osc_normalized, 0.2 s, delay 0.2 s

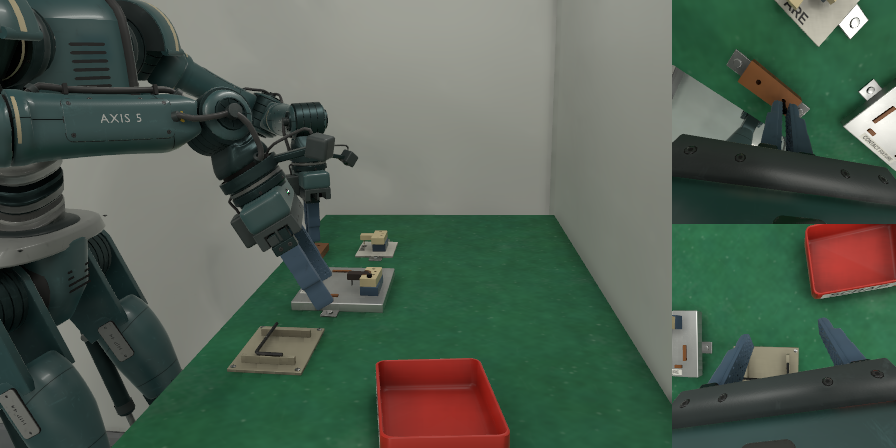R 499 -263 107, 47 10 -88, 21 -98 0, 80. L 387 184 47, 1 0 -100, 45 -89 1, 7. Base. Camera 654 -930 336, -19 95 -23, 98 19 -4

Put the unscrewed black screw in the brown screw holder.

[0.000, 0.000, 0.000, 0.000, 0.000, 0.000, -0.45, 0.001, 0.000, -0.034, 0.000, 0.000, 0.000, 1.00, 0.000, 0.000, 0.000]
